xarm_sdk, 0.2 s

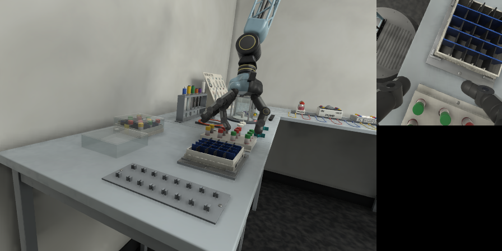R 479 -74 90, -13 38 -92, 94 33 1, 75, tips 0 -55 176, 30 125 156, 0 43 178, -30 124 157. Camera 352 608 235, 41 -88 -23, -89 -44 9
arm.set_servo_cartesian([479.0, -73.6, 90.2, 179.7, -23.4, 109.5])
arm.set_gripper_position(420)
arm.move_thumb(0.0, -55.2, 176.2)
arm.move_index(30.3, 125.0, 156.5)
arm.move_middle(0.0, 43.3, 178.1)
arm.move_ring(-30.3, 124.4, 157.4)

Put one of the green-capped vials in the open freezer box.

arm.set_servo_cartesian([475.3, -83.0, 91.5, 180.0, -17.9, 111.9])
arm.set_gripper_position(322)
arm.move_thumb(0.0, -46.7, 176.2)
arm.move_index(30.3, 125.4, 156.0)
arm.move_middle(0.0, 31.3, 178.1)
arm.move_ring(-30.3, 124.9, 156.8)
